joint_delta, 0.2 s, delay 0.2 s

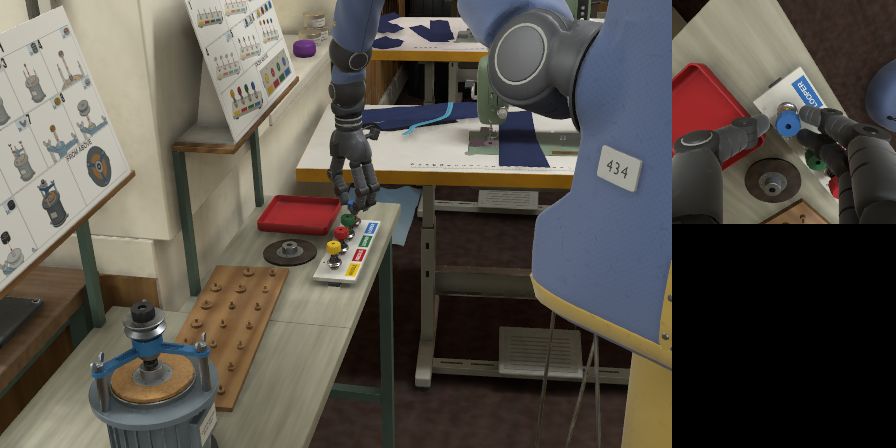R joints 25 126 -117 105 -4 17 -14, -110 -905 83, -1 0 -100, 4 100 0, 32, tips 0 -28 176, 15 26 178, -15 27 178. Torso joints 745. Base. Camera 1063 538 936, -55 -71 -44, -78 63 -4

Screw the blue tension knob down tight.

R401474514504594493061501t500499500i500500500m500501500 B500500500
